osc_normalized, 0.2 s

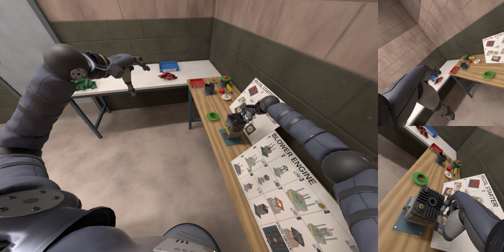R 745 -149 1032, 0 0 -100, 96 28 0, 3, tips 19 33 106, 18 58 108, 7 45 69, -10 42 62, -22 41 56. L 518 329 1326, 47 -4 -88, -88 8 -47, 96, tips 15 13 123, 24 -106 124, 6 -106 126, -10 -40 66, -22 -39 60. Base. Camera 127 22 1556, 66 19 -72, 27 -96 0

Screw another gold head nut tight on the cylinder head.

[0.000, 0.000, 0.000, 0.000, 0.000, 0.000, 0.89, -0.033, 0.003, 0.002, 0.033, -0.003, -0.002, 0.000, 0.000, 0.000, 0.000, 0.000, 0.000, 0.000, 0.000, 0.000, 0.000, 0.000, 0.000, 0.000, 0.000, 0.000, -1.00, 0.000, 0.000, 0.000, 0.000, 0.000, 0.000, 0.000, 0.000, 0.000, 0.000, 0.000, 0.000, 0.000, 0.000, 0.000, 0.000, 0.000, 0.000]
